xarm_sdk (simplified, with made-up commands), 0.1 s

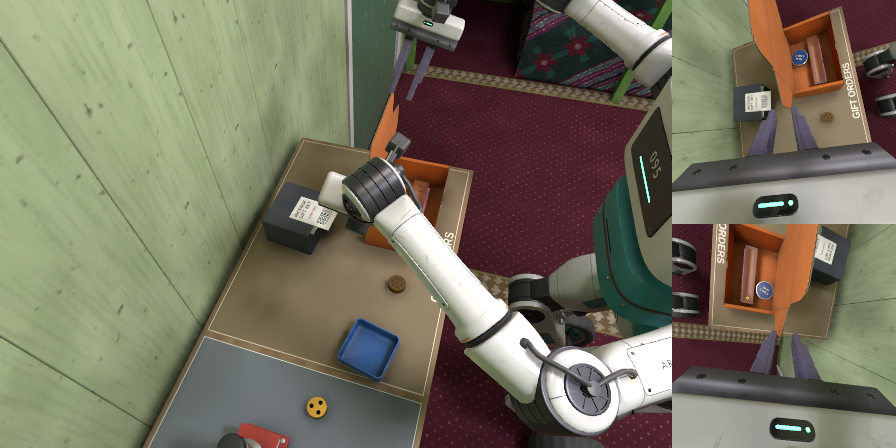R 569 -214 219, 25 19 -95, 97 -8 23, 28. L 595 114 197, 17 -47 -87, -97 8 -24, 28. Base. Camera 494 585 842, 17 -56 -81, -97 -23 -4
right.set_servo_cartesian([568.6, -213.6, 219.5, 166.1, -12.0, 88.3])
right.set_gripper_position(186)
left.set_servo_cartesian([595.1, 113.5, 197.0, -164.7, -26.2, -101.5])
left.set_gripper_position(186)
base.move(0.0, 0.0, 0.0)

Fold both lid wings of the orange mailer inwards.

right.set_servo_cartesian([568.8, -213.1, 218.0, 166.4, -11.8, 88.3])
left.set_servo_cartesian([595.6, 112.8, 195.0, -165.0, -26.1, -101.3])
base.move(0.1, 0.0, 0.0)
